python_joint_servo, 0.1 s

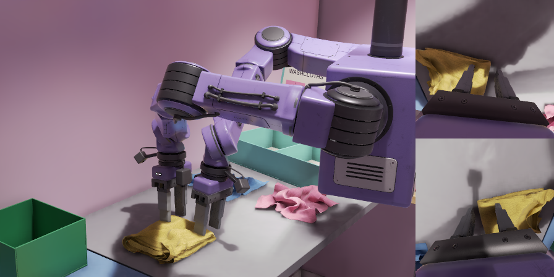R joints 101 7 59 102 -74 -66 127, 401 44 37, 10 5 -99, 23 97 7, 46. L joints 98 6 57 76 -48 -80 -108, 504 17 37, -7 9 -99, -23 -97 -7, 46. Torso joints 759. Base. Camera -93 1200 625, 38 -88 -29, -92 -40 2
right.servo_j([1.759, 0.117, 1.030, 1.788, -1.284, -1.158, 2.213])
right.gripper.move(0.046)
left.servo_j([1.707, 0.100, 0.988, 1.322, -0.841, -1.396, -1.887])
left.gripper.move(0.046)
torso.move(0.759)
base.move(0.000, 0.000, 0.000)

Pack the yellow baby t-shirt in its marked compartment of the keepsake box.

right.servo_j([1.737, 0.108, 1.014, 1.773, -1.312, -1.135, 2.212])
left.servo_j([1.681, 0.097, 0.987, 1.309, -0.867, -1.382, -1.889])
